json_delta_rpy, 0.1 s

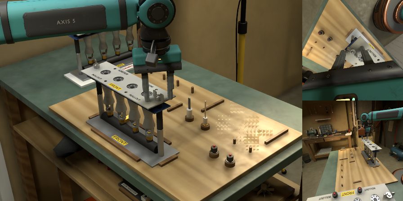R 669 -173 1052, 1 1 -100, -94 34 0, 46. Camera 218 -1101 1608, 37 79 -48, 89 -44 -5

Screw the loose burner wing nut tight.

{"arm": {"position": {"x": -0.4, "y": -0.4, "z": -0.4}, "rotation": {"roll": -0.1, "pitch": -0.1, "yaw": -10.5}}}
